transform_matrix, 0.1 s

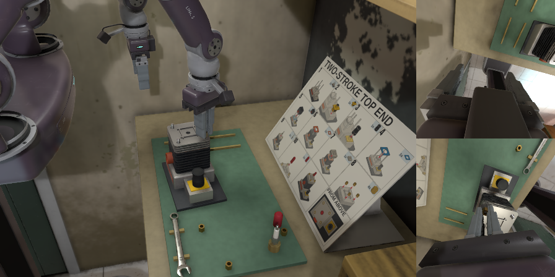R 435 25 177, 0 0 -100, -84 -54 0, 12. L 301 267 220, 0 0 -100, 9 -100 0, 94. Base. Camera 291 -697 677, 17 80 -58, 98 -21 0
right matrix: 0.539 -0.842 0.000 0.435 -0.842 -0.539 0.001 0.025 -0.001 -0.001 -1.000 0.177; gripper: 0.012
left matrix: 0.996 0.092 0.001 0.301 0.092 -0.996 0.001 0.267 0.001 -0.001 -1.000 0.220; gripper: 0.094
base: 0.000 0.000 0.000

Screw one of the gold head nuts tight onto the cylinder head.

right matrix: 0.063 -0.998 0.000 0.435 -0.998 -0.063 0.000 0.024 0.000 0.000 -1.000 0.175; gripper: 0.007
left matrix: 0.996 0.092 0.001 0.301 0.092 -0.996 0.002 0.267 0.001 -0.002 -1.000 0.220
